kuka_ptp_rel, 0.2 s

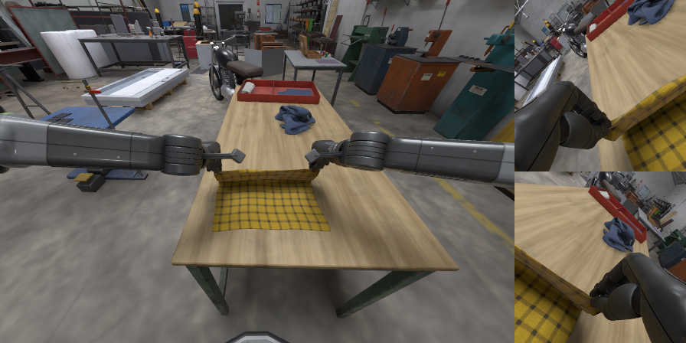R joints 123 49 -117 111 51 -51 74, 594 -191 906, 24 4 -97, 96 11 24, 0, tips 15 40 125, 21 49 125, 4 48 125, -13 47 122, -28 49 109. L joints 130 35 -122 114 52 -60 95, 574 120 916, 25 -1 -97, -97 0 -25, 0, tips 13 -41 124, 21 -48 125, 5 -48 125, -12 -47 122, -28 -49 109. Torso joints 182. Base. Camera 166 -1 1271, 74 -1 -67, -1 -100 0

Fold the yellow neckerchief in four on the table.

R: PTP_REL {A1 -1.21, A2 1.67, A3 -0.17, A4 3.74, A5 -4.33, A6 -1.43, A7 2.98}
L: PTP_REL {A1 -0.40, A2 0.11, A3 -1.08, A4 3.33, A5 -2.74, A6 -1.45, A7 3.75}
L: GRIP(0.3)
